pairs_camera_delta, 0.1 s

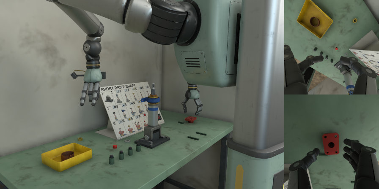R 327 110 1487, 0 99 16, 83 9 -56, 65, tips 0 -43 145, 23 40 146, 0 40 147, -23 40 147. L -211 31 990, 1 99 16, 5 -16 99, 39, tips 0 30 129, 23 -103 129, 0 -28 131, -23 -103 129. Base. Camera 423, 0 -99 -16

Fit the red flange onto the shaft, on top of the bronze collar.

R: position x=+0 y=+6 z=+0 grip=+1 thumb thumb_x=+0 thumb_y=+0 thumb_z=+0 index index_x=+0 index_y=+0 index_z=+0 middle middle_x=+0 middle_y=+0 middle_z=+0 ring ring_x=+0 ring_y=+0 ring_z=+0 | L: position x=+0 y=+0 z=+0 grip=+1 thumb thumb_x=+0 thumb_y=+0 thumb_z=+0 index index_x=+0 index_y=+1 index_z=+1 middle middle_x=+0 middle_y=+0 middle_z=+0 ring ring_x=+0 ring_y=+1 ring_z=+0 | base forward=+0 left=+0 turn_left=+0.0
